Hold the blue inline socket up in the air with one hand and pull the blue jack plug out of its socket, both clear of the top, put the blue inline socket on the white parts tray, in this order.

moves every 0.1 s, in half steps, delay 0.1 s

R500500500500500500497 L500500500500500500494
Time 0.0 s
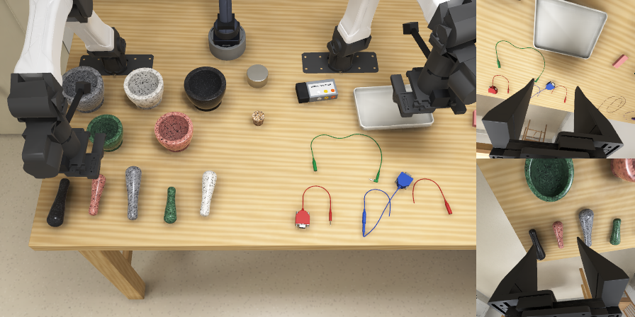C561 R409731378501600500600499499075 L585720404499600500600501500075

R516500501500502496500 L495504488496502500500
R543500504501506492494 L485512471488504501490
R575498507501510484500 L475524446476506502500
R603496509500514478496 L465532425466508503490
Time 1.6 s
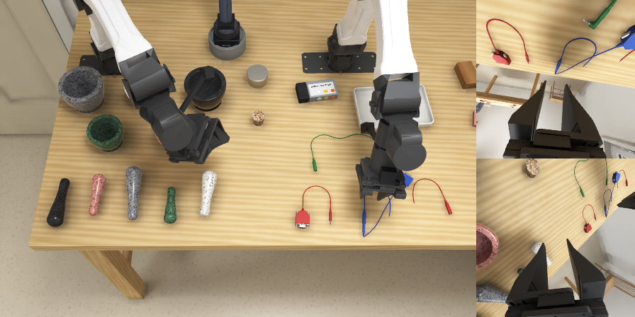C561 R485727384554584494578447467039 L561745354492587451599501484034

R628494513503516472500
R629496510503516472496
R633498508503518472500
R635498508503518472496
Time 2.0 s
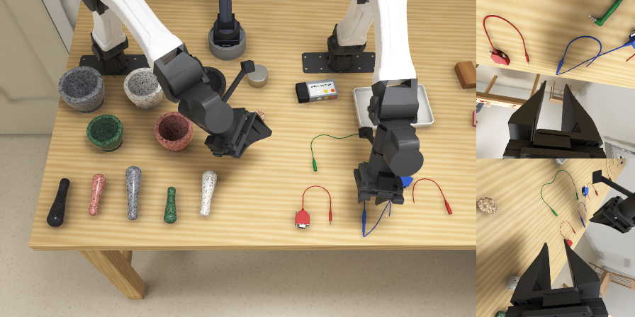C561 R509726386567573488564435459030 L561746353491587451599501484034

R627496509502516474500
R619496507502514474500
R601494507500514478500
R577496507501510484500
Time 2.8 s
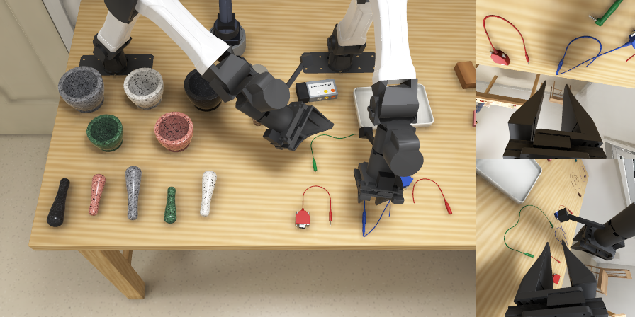C561 R541725389580556479540423450023 L561746353491587451599501484034

hold
hold
L503516490502500498497
L505532486504502496500
L505546484503506494495
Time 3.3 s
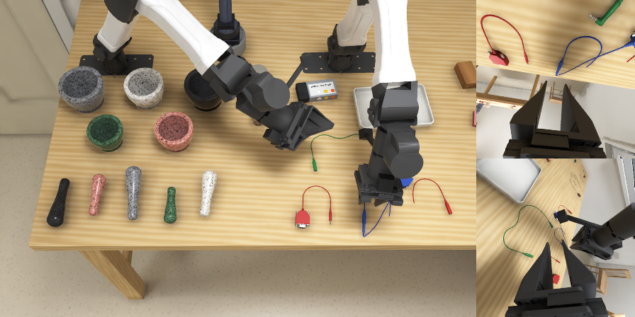C561 R541725389580556479540423450023 L561748353492587452599500484031

L505554484503506494500
L505552488504506496500
L504544496
L502530498
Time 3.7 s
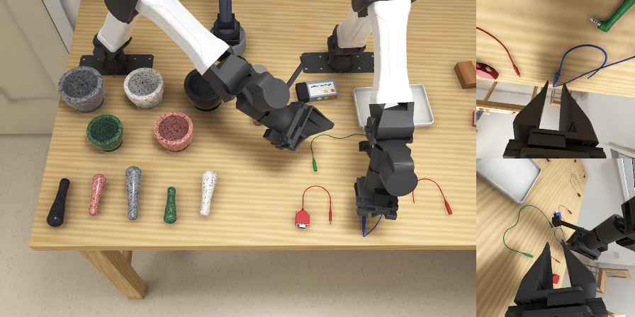C561 R541725389580556479540423450023 L562757350492589455598498480026

L502520498500500498500
L502514498
L502510500
hold
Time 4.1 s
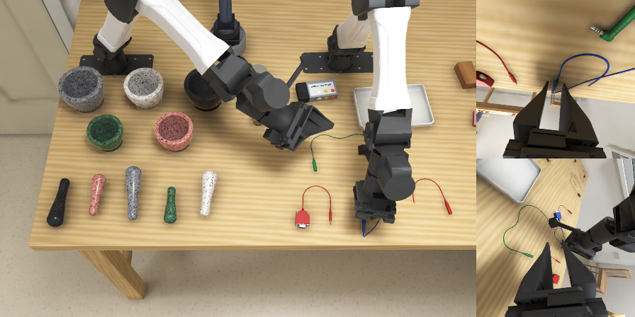C561 R541725389580556479540423450023 L562760350493589455598498480026

L500508498500500498474
hold
hold
hold
hold
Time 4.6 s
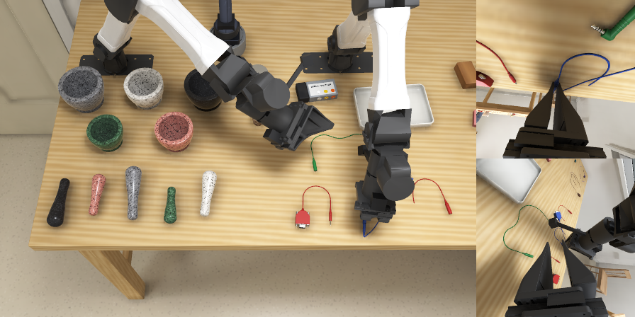C561 R541725389580556479540423450023 L562760350493589454598497480007

L500506500500500500500
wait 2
L503486508
L504466518500502500500
L505450534502510502500
L508446543504520504500
L511456553507530507500
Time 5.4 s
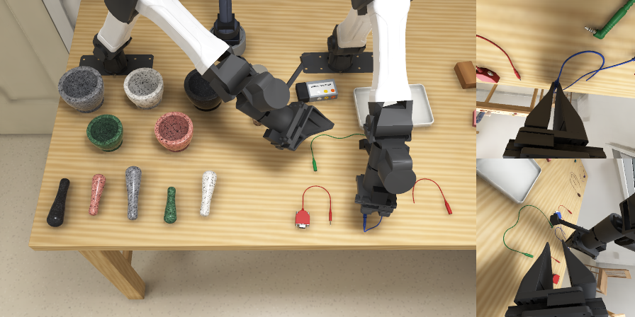C561 R541725389580556479540423450023 L562755353492589455598498479007

L511468557507538509500
L511478557507540509500
R504502496 L511482555507542509500
R513510491502502500500 L511482557507542509500
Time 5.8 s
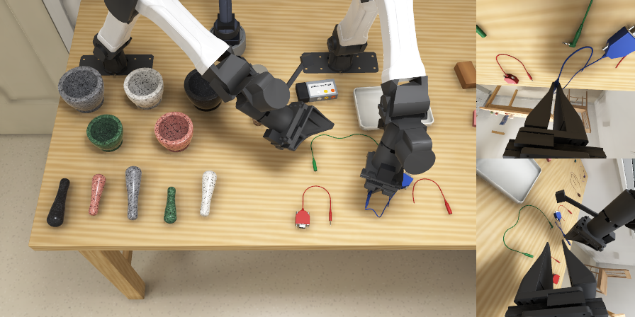C561 R541725389580556479540423450023 L564748363479590462591503458007

R527516484 L511482559509542509500
R536524477504504500500 L511484559509542509500
R542530476506504501500 L511486559507542509500
R542534478508504501500 L511486555505538510500
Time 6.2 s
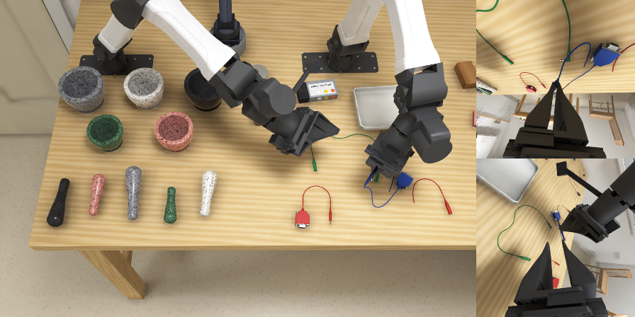C561 R545727387580556479540424449023 L567746374465590474576511436007

R542536478506504501500 L510484549505536510500
R537532483506504501500 L507486537505530508500
R531526487 L504488528503522506500
R519516492 L501494516
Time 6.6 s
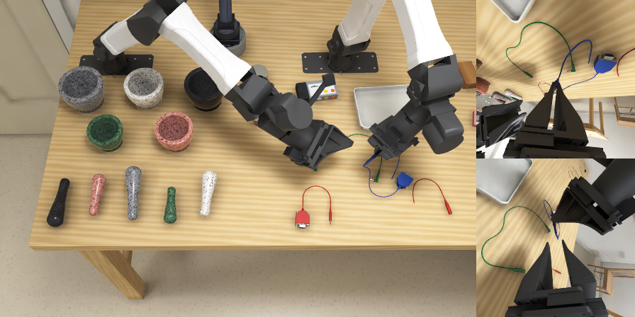C561 R553732383580557479539426446023 L569743383456589487558517421007

R508510495
hold
hold
R514520499504500500500
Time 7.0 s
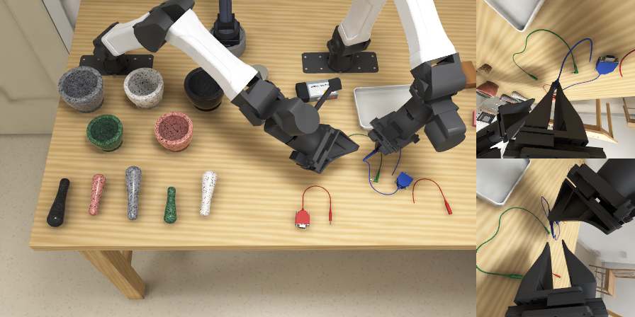C561 R555734382580557480539426445023 L569743385454588490554519418007

R528534496
R536540495504500498500
R538536497504498496500
R536530495
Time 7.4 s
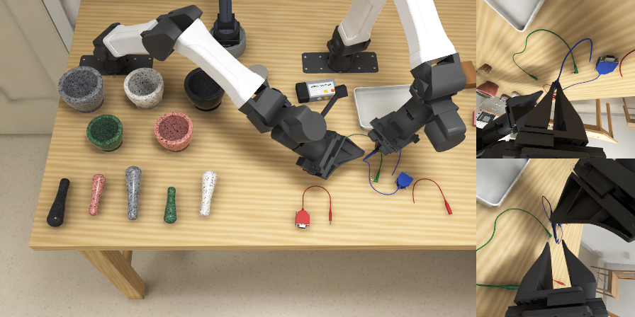C561 R560739381580556481538427444023 L569743385454588490554519418007

R532522495
R520514496
hold
R502506502502500502477
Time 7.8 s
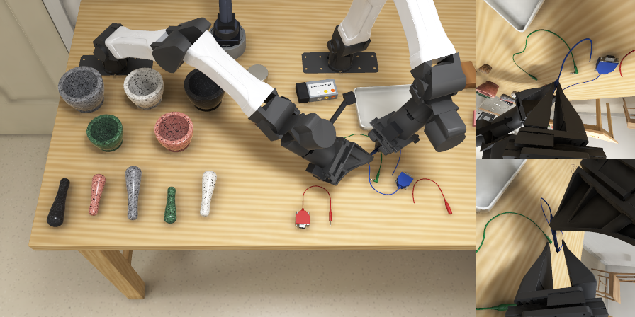C561 R565743380581555481537426444023 L569743385454588490554519418007

hold
hold
R500506502 L500498500
hold
hold
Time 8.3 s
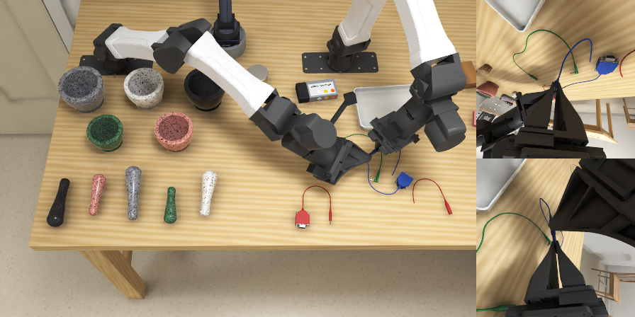C561 R565743380581555482537426444005 L569743385454588490554519418007

hold
R493512493500504504500 L505500506504500498500
R488516483501508506500 L511500513505500493500
R486522477501510508500 L518502518509500489500
R481526472499512510500 L522502522511500487500
R477530462497516512500 L529504528513500485500
R470534455497520514500 L535504535516500480500
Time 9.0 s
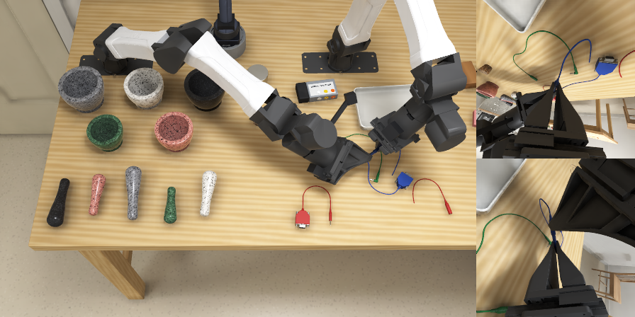C561 R565743379581555480536426443005 L570743386455589491555519419007

R465538447498522518500 L540504541520500478500
R461540443496524520500 L542504544522500476500
R470532458 L527502536
R487518485499508508500
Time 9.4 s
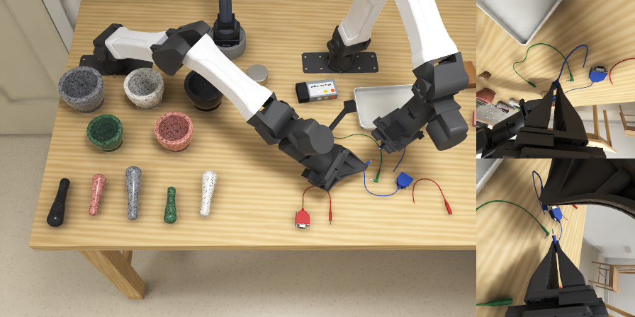C561 R561746372576559473536427441005 L574743390463593497557520420007

hold
hold
hold
R494510501503504508500 L507484515500502500500
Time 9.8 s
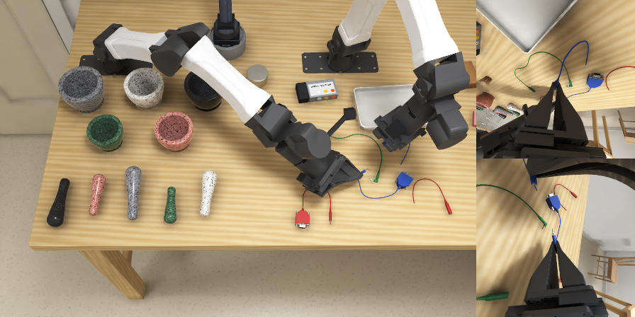C561 R560747371574561470535428441005 L576743391465594499557520421007

R490514503505506514500 L513470531494502501500
R486516503508506519500 L525460554484504503500
R487522507510508521500 L535466571478504506500
R487526509510508521500 L544488582473506510500
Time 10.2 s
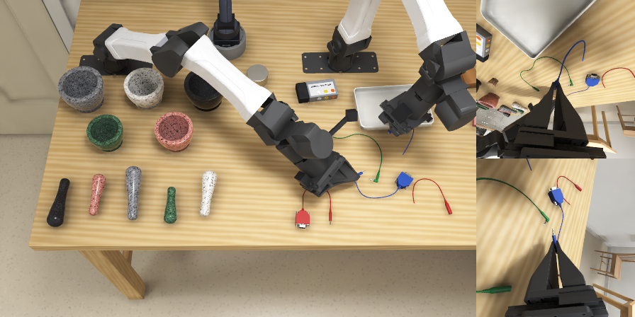C561 R558749371568568471540433437005 L579738398464593494556516419007

R489530507508506517500 L546516584473506510500
R492530503 L535542577477506510500
R496530500 L520558562483504508500
R498526500502502502500 L504568544488502505500
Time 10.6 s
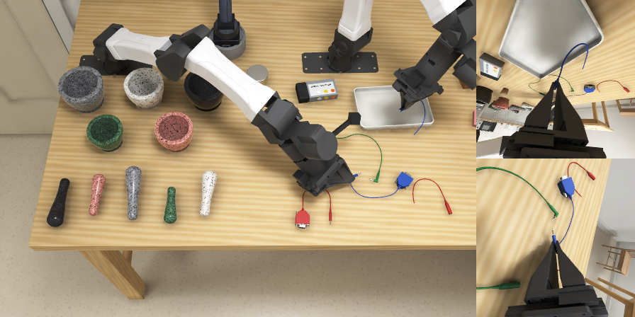C561 R557754372560574471544439434005 L587742413459589480553506415007

R500520500 L495572529
R500514498 L490564519
R500510498 L489550511
R500508500 L492532505
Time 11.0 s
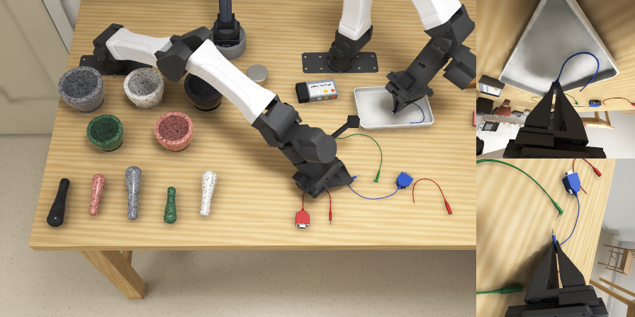C561 R556757372560575472544440433005 L586755418458588478553504415007

R500508498 L496522500
R500508498 L498514498
L500510498
hold
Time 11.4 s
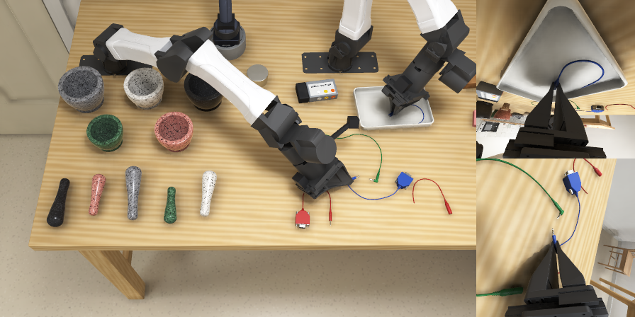C561 R557757372560575472544440433005 L586758419458588477553503415007

hold
R502500496500502502510 L500506498498502500510
R503496494500502502517 L500504498498502500515
R500498496 L500502498
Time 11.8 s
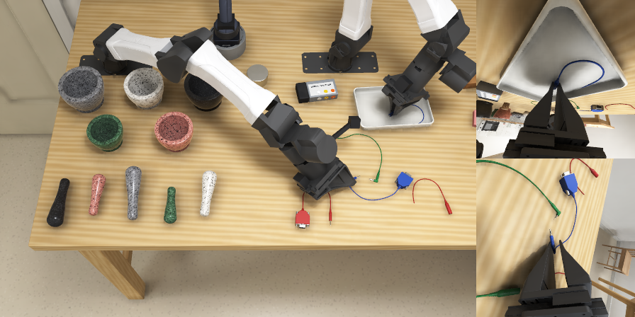C561 R557756371561574471543439434022 L585758419457587477553504415019

R498496498 L506498497
R490480503 L512482501
R479464508 L518460504
R473440512 L523434508
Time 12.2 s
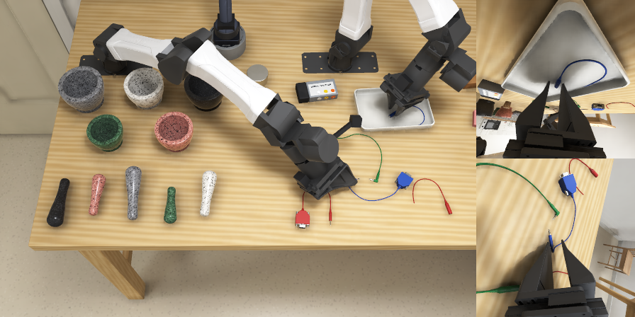C561 R556754371559575471544440433022 L586756419457587477552504415022

R475420512 L519418510
R481424510 L515424509
R485442507 L509440507
R490466505 L506464503
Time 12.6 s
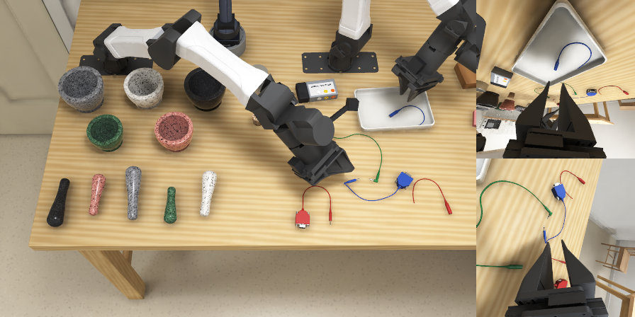C561 R552741373560575471543440433022 L589742420457587477552503415022

hold
hold
hold
hold
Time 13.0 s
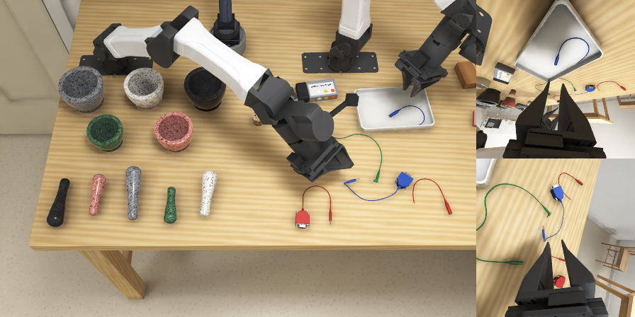C561 R552739374559575471543440433022 L590739421457587476552503415022

hold
hold
hold
hold
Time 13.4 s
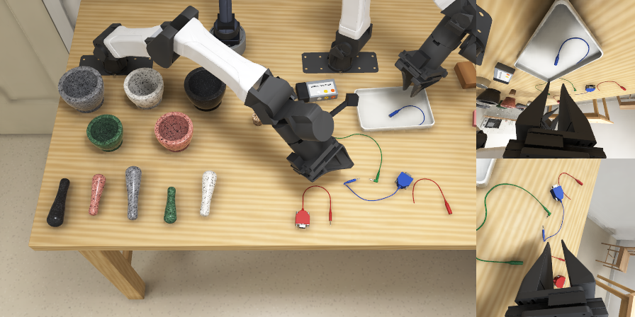C561 R552739374559575471543440433022 L590739421457587476552503415022

hold
hold
hold
hold
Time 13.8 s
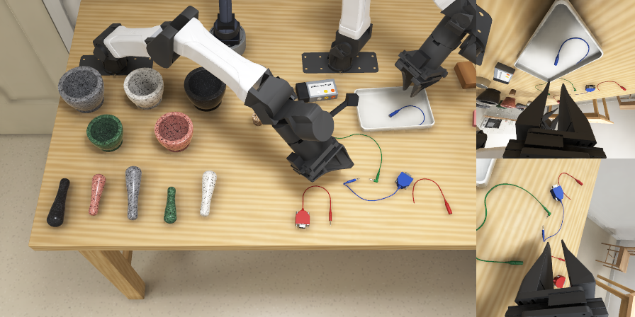C561 R552739374559575471543440433022 L590739421457587476552503415022

hold
hold
hold
hold
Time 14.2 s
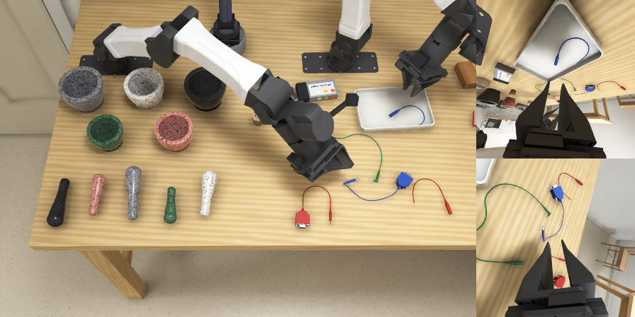C561 R552739374559575471543440433022 L590739421457587476552503415022

hold
hold
hold
hold
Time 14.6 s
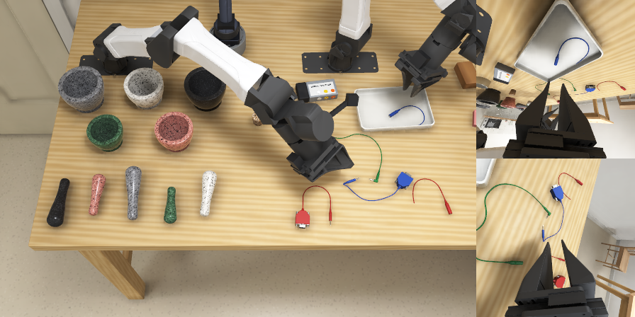C561 R552739374559575471543440433022 L590739421457587476552503415022

hold
hold
hold
hold
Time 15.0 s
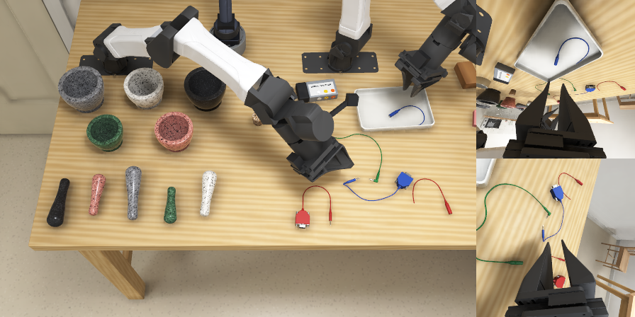C561 R552739374559575471543440433022 L590739421457587476552503415022

hold
hold
hold
hold
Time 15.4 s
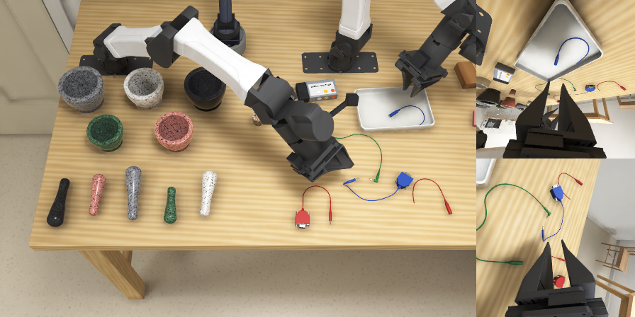C561 R552739374559575471543440433022 L590739421457587476552503415022

hold
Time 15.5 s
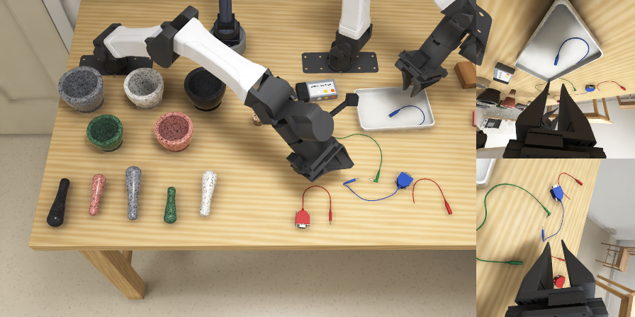C561 R552739374559575471543440433022 L590739421457587476552503415022

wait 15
R498496502500498500500
hold
hold
R498496500
done
